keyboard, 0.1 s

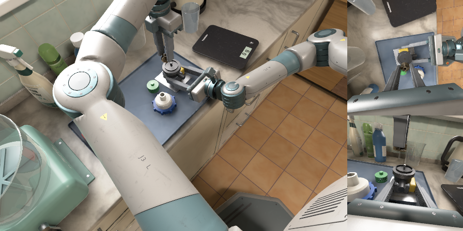R -47 676 564, -72 30 62, 65 0 76, 66. L -72 552 548, 0 100 0, 73 0 -69, 33. Base. Camera 1650, -7 87 49, 100 8 0

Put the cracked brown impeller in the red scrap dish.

R> x10 L> a16 r2 s14 e1 x33
